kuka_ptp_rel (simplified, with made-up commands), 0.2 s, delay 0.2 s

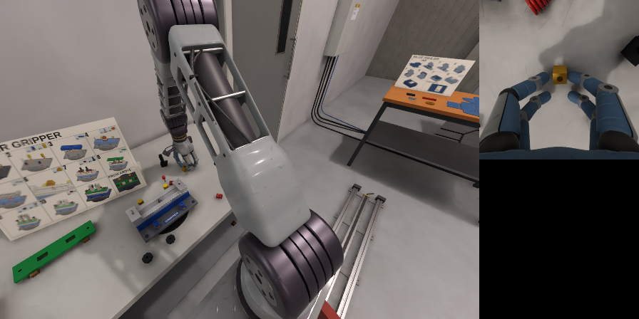R joints 12 43 100 -1 37 -20, 834 -119 22, 0 -1 -100, 99 16 0, 28, tips 18 -22 146, 18 22 146, -18 22 146, -18 -22 146. Torso joints 435. Base. Camera 258 129 564, 51 -54 -66, -73 -69 0

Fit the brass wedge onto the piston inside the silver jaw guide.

GRIP(14.1)
SET_thumb({thumb_x 0.0, thumb_y 2.4, thumb_z 0.0})
SET_index({index_x 0.0, index_y -4.2, index_z 0.1})
SET_middle({middle_x 0.0, middle_y -3.5, middle_z 0.0})
SET_ring({ring_x 0.0, ring_y 3.4, ring_z 0.0})
